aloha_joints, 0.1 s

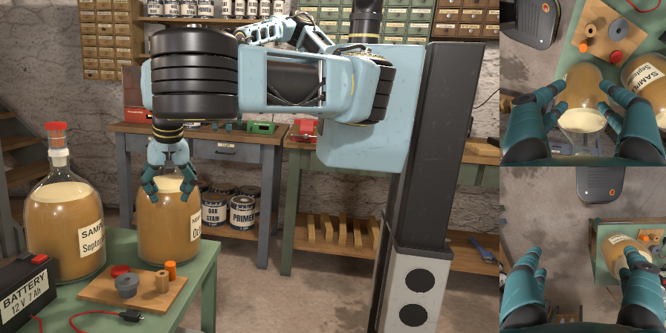R joints 141 45 -127 123 -60 76 152, 379 -161 329, 0 0 -100, 0 100 0, 112, tips 19 -66 131, 19 66 131, -19 66 131, -19 -66 131. L joints 96 54 -102 119 -91 66 90, 433 123 216, 11 -25 -96, 91 42 0, 45, tips 19 31 131, 19 -31 131, -19 -31 131, -19 31 131. Torso joints 733. Base. Camera 123 810 487, 18 -95 -27, -98 -20 4
[1.669, 0.936, -1.783, 2.084, -1.587, 1.148, 1.574, 0.41, 0.019, 0.031, 0.131, 0.019, -0.031, 0.131, -0.019, -0.031, 0.131, -0.019, 0.031, 0.131, 2.453, 0.785, -2.213, 2.143, -1.041, 1.319, 2.661, 1.00, 0.019, -0.066, 0.131, 0.019, 0.066, 0.131, -0.019, 0.066, 0.131, -0.019, -0.066, 0.131, 0.733, 0.000, 0.000, 0.000]

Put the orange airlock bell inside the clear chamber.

[1.553, 0.897, -1.881, 2.030, -1.741, 1.006, 1.595, 0.41, 0.019, 0.031, 0.131, 0.019, -0.031, 0.131, -0.019, -0.030, 0.131, -0.019, 0.031, 0.131, 2.452, 0.785, -2.213, 2.142, -1.041, 1.319, 2.661, 1.00, 0.019, -0.066, 0.131, 0.019, 0.066, 0.131, -0.019, 0.066, 0.131, -0.019, -0.066, 0.131, 0.733, 0.000, 0.000, 0.000]
